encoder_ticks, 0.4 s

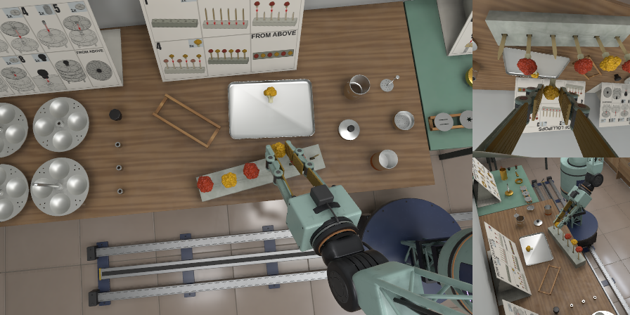R joints 16 37 129 68 -45 -4, 670 -416 1022, 23 -75 -62, 97 15 17, 38. Torso joints 157. Base. Camera 789 -314 1807, -1 -13 -99, -99 10 0
2230,2471,3513,2825,1531,2004,38,157,0,0,2048

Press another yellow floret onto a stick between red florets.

2151,2543,3490,2920,1397,1932,34,157,0,0,2048
